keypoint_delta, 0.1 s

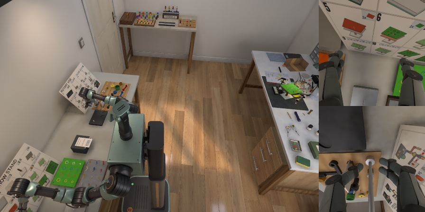R -607 1321 1178, 1 96 29, -99 -3 12, 36, tips 0 -29 145, 12 25 146, -12 24 146. L -782 1235 338, -29 96 0, 1 0 100, 126, tips 0 75 145, 12 -74 147, -12 -74 147. Base. Camera 1384, 0 75 66, 100 0 0

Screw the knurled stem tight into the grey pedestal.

R504502508503501501494500502t500502501i500502501m500502501 L500500500
